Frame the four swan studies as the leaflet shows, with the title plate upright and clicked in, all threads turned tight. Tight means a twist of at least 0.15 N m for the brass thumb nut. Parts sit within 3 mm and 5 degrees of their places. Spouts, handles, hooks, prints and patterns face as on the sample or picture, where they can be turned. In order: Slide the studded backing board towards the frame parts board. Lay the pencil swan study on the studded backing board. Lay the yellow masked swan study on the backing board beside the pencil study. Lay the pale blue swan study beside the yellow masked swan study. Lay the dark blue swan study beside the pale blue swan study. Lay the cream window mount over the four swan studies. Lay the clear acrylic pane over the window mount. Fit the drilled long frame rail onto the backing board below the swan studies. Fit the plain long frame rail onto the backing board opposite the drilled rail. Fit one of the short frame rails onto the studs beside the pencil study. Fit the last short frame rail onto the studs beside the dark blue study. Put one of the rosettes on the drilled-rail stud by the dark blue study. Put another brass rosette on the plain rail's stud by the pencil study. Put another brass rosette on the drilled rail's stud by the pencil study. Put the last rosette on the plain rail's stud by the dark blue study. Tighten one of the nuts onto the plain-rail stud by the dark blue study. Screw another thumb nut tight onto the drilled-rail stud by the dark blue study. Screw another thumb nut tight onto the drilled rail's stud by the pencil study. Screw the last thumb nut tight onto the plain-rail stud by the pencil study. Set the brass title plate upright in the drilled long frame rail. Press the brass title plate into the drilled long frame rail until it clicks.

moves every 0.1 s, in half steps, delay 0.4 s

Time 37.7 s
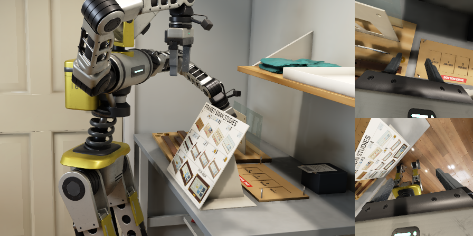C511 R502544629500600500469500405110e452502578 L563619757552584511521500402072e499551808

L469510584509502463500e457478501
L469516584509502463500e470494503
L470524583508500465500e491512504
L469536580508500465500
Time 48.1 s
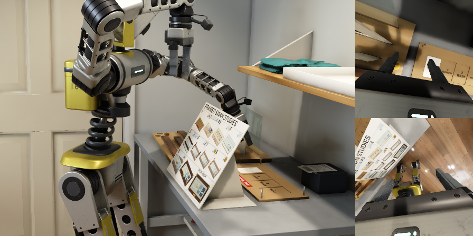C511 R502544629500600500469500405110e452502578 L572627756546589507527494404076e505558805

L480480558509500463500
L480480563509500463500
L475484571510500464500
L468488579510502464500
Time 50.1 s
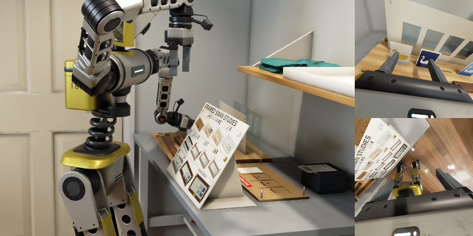C511 R502544629500600500469500405110e452502578 L538631843595524517518499402076e491548810

hold
hold
hold
L512504503
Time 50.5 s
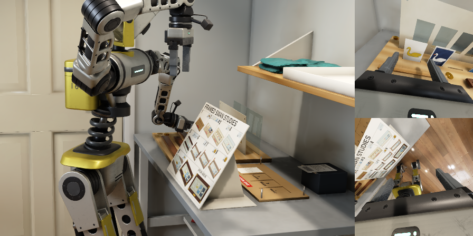C511 R502544629500600500469500405110e452502578 L535634850595525518518500402076e493555810

L526508507501500503500
L538510507
L540510508
L534510507
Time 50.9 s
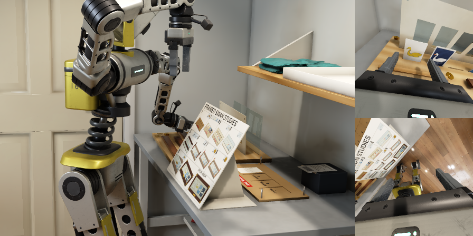C511 R502544629500600500469500405110e452502578 L535634850595525518519500402076e493555810

L525506506
L513504501
hold
L500500500
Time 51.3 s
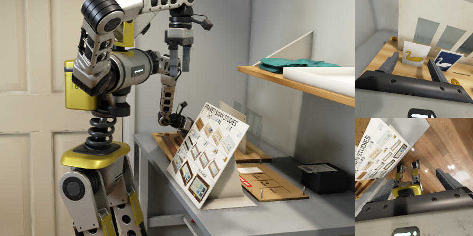C511 R502544629500600500469500405110e452502578 L543636852595526518519501402076e494557809

L499500502500498500483
hold
L500500500500500500500
hold
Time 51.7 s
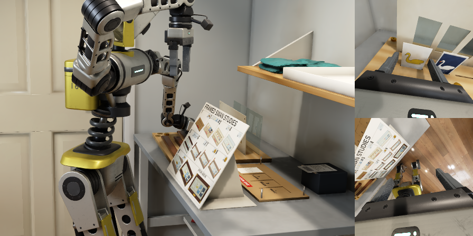C511 R502544629500600500469500405110e452502578 L545637852595526518519501402076e495558809

hold
hold
L500482500
L498462499
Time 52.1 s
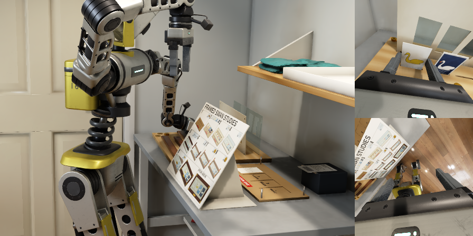C511 R502544629500600500469500405110e452502578 L545637852595526519519500402063e495558809

L488450497
L478450493
L472460478501500498500
L470472458502500497500
L482482430501500494500
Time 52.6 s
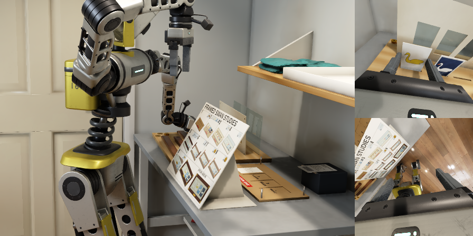C511 R502544629500600500469500405110e452502578 L545633852595527519520500402063e493554810

L496490408503498492500
L508496397504498493500
L512496394504498498500
L517494393502498501500
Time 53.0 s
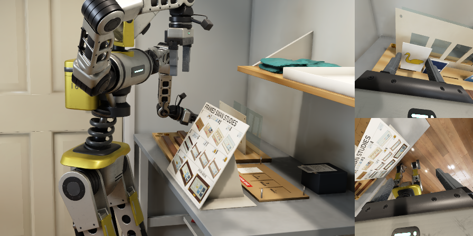C511 R502544629500600500469500405110e452502578 L539624847595526520520501402063e490543811

L522494393499498506500
L528494395497498512500
L533494398497498517500
L541494400496498521500
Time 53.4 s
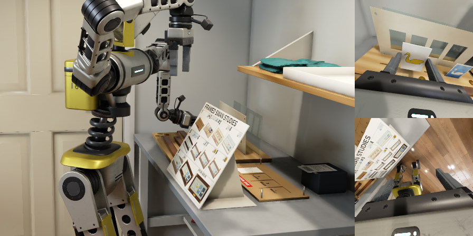C511 R502544629500600500469500405110e452502578 L540623826595521522522503403063e488539811

L544494403493498526500
L546496406490498531500
L547498409491498534500
L546502415490500536500
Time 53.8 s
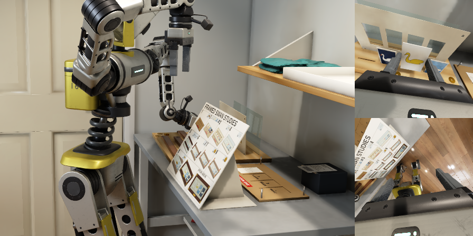C511 R502544629500600500469500405110e452502578 L546621803592529524524503403063e487536810

L543504423488500538500
L540504428488498538500
L538506432490498536500
L535510432490500536500
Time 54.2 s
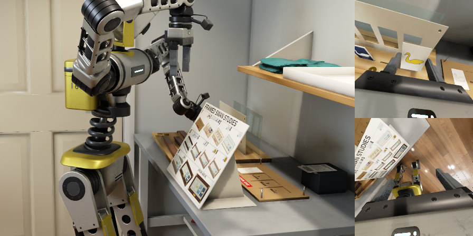C511 R502544629500600500469500405110e452502578 L556620783583550524526503403063e488537810

L532512433488500538500
L528512433488500538500
L526514431488500538500
L524516430488500538500
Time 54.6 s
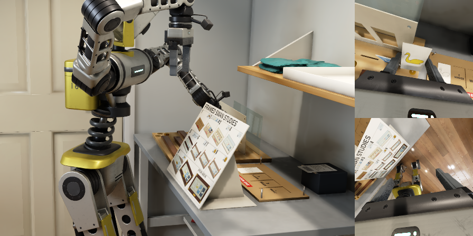C511 R502544629500600500469500405110e452502578 L565621766566572519526502403063e495546809

L524518428490500536500e568550443
L520520426491502537500e569542435
L518522422491502537500e566538428
L514526417489500536500
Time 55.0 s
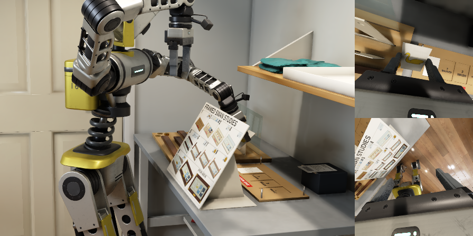C511 R502544629500600500469500405110e452502578 L572623752544589512525501403063e507560803

L512530413490500536500
L509532414492502532500
L506532419494502529500
L501526437495500523500
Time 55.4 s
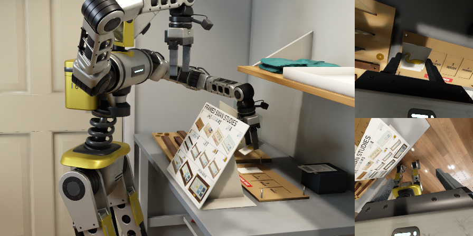C511 R502544629500600500469500405110e452501578 L576628735517598505524501403063e522570789

L500518458496500514500
L501508479497500505500
L500502496499500502500
hold
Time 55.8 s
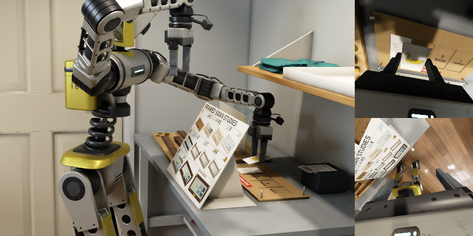C511 R502544629500600500469500405110e452502578 L578634717492600498523500403063e533577770

L500500500
hold
hold
hold
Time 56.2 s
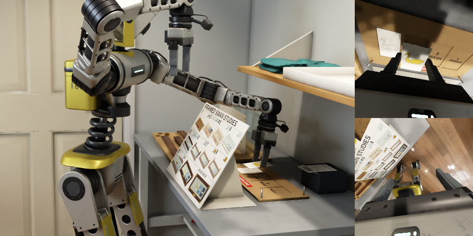C511 R502544629500600500469500405110e452502578 L578637711485599497523500403063e535578763

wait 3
L502518501
L502536501
L500544500500502500500
L500540500
L500530500
L497520501
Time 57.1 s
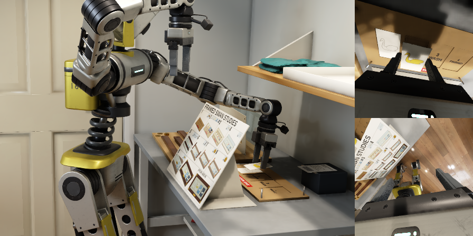C511 R502544629500600500469500405110e452502578 L579639711485599497523500403063e535579763

hold
hold
hold
hold
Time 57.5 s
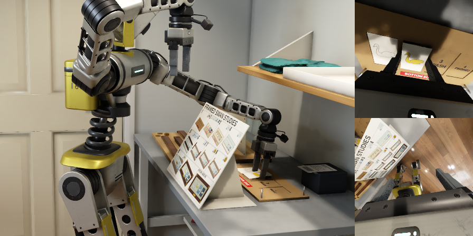C511 R502544629500600500469500405110e452502578 L579647711485599497522500402063e534582761

hold
L500502500500500500510
L500502500500500500509
hold
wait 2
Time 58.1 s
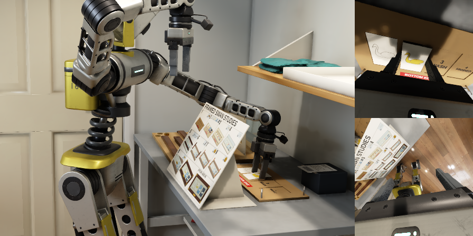C511 R502544629500600500469500405110e452502578 L578647711485599497522500402063e534582761

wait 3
L502476501
L499452509
L488442535502500497500
L471442562501500494500
L459448581503500492500
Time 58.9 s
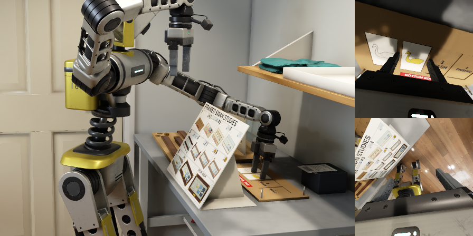C511 R502544629500600500469500405110e452502578 L578647711484599497522500402072e534582761

L455454587502500489500
L451464590502500485500
L449474593504500482500
L449480593506500475500
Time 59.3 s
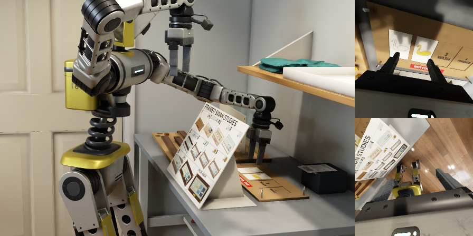C511 R502544629500600500469500405110e452502578 L574635720488599498522500402072e532578771

L450484592507500469503
L453488584509502466500
L456492574509502466500
L464494562508502465500
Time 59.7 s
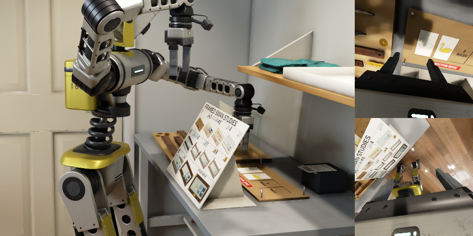C511 R502544629500600500469500405110e452502578 L564628740501600500522500402072e519569792

L469498554509500463500
L474500545509500463500e450442512
L480502539509502463500e461460506
L485502535507502462500
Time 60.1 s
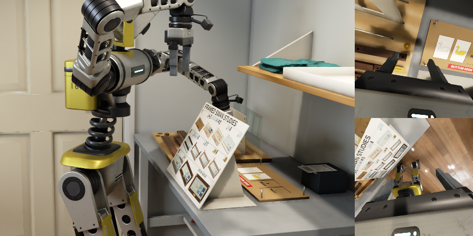C511 R502544629500600500469500405110e452502578 L554625758527596506521501402075e500552808

L487506532507502462500
L493506531509500463500
L495506530509500463500
L499508528507502462500
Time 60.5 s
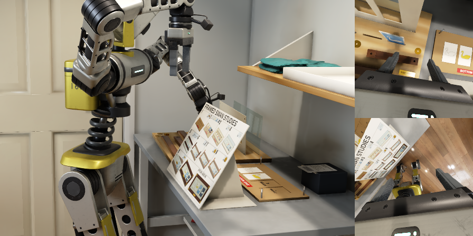C511 R502544629500600500469500405110e452502578 L548625767553584512521501402075e488538810

L502510527508502460500
L502512527508502460500
L505516526507502462500
L505520529506500464500
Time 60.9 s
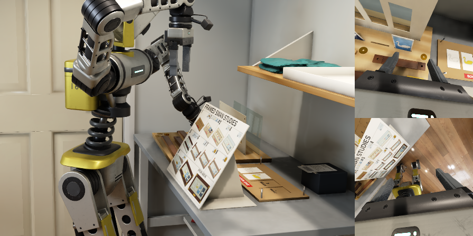C511 R502544629500600500469500405110e452502578 L546627774573566516520501402075e487537811

L505522526506500468500
L503518521505500477500
L502512515503500483500
L502506508
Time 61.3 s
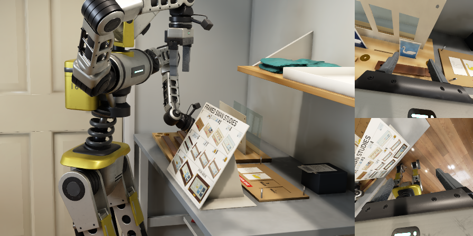C511 R502544629500600500469500405110e452502578 L547630780589542518519500402075e491546810

L501502503501500498500
hold
hold
hold
